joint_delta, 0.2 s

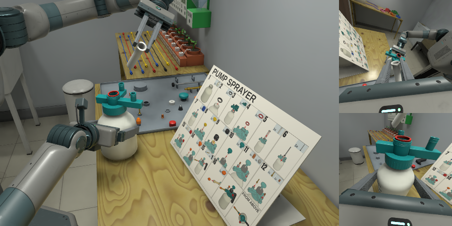R joints 56 23 -77 118 -117 37 -1, 456 189 93, 1 91 -42, 100 -1 0, 117. L joints 88 80 -76 102 149 -79 -35, 490 345 314, -2 -87 -49, -84 -26 48, 32. Torso joints 631. Base. Camera 836 -485 593, -25 82 -51, 96 29 0

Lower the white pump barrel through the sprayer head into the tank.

R501500500500501501501490 L450506535594610643341468 B500500500
